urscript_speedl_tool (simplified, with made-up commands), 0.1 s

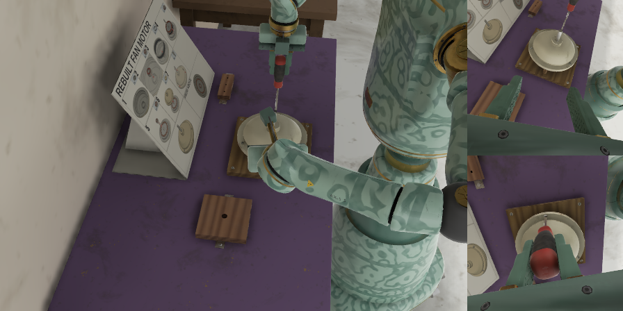R 119 878 1118, -1 100 0, 100 1 -6, 26. L 82 832 784, -3 64 76, 100 -1 4, 60. Base. Camera 1090, 0 73 68, 100 0 0

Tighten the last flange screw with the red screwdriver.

right: speedl(in_tool([0.001, 0.005, 0.000, 0.00, 0.00, 1.40]), a=5)
right: rq_move(254)
left: speedl(in_tool([0.000, 0.000, 0.000, 0.00, 0.00, 0.00]), a=5)
left: rq_move(116)
set_base([0.000, 0.000, 0.00])
